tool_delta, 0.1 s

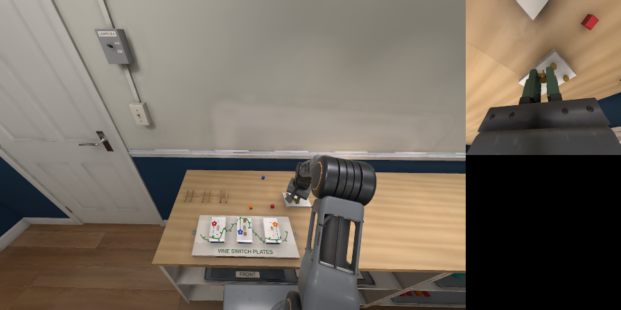R 314 648 492, 0 100 0, -82 0 57, 14. Base. Camera 731, 0 60 80, 100 0 0

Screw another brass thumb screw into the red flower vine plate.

R543536496499500484486 B500500500
